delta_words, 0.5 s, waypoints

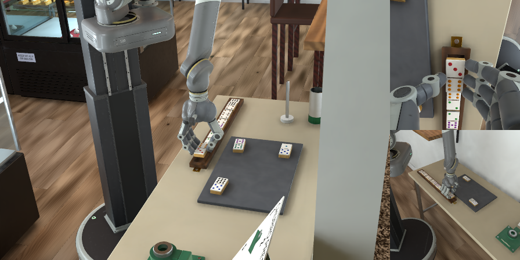R -34 902 1543, 0 100 0, -95 0 32, 30, tips 0 -28 176, 30 26 178, 0 26 178, -30 26 178. Base. Camera 963, -3 48 88, 100 6 0

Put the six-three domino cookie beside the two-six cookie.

R down 6 tipaway 0 close 15t500509497i500495498m500495499r500495499 B500500500
